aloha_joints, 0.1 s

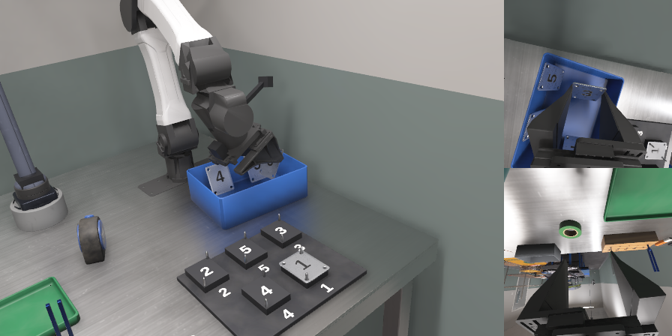R joints -1 -34 135 40 87 -9, 306 -302 122, 64 4 -77, -13 99 -6, 75. L joints 6 -13 133 59 118 -84, 272 396 88, 7 47 -88, 100 -2 7, 50. Camera 910 -135 476, -71 54 -45, 63 77 -8
[0.111, -0.235, 2.327, 1.032, 2.064, -1.465, 0.67, -0.012, -0.598, 2.350, 0.693, 1.524, -0.152, 1.00]

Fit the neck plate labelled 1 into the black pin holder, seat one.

[0.111, -0.235, 2.394, 0.966, 2.092, -1.532, 0.53, -0.012, -0.598, 2.350, 0.693, 1.524, -0.152, 1.00]
